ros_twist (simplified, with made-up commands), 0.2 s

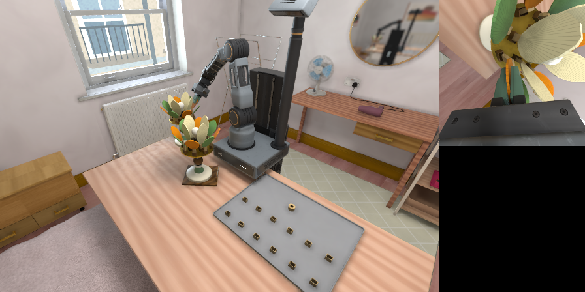R 67 -387 1075, 51 -16 -85, 81 -26 53, 2. Base. Camera 859 657 1573, -58 -61 -54, -72 70 -1

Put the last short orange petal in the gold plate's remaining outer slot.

twist: {linear: {x: -0.001, y: 0.000, z: -0.041}, angular: {x: 0.00, y: 0.00, z: 0.00}}
gripper: {position: 0.003}
cmd_vel: {linear: {x: 0.000, y: 0.000}, angular: {z: 0.00}}
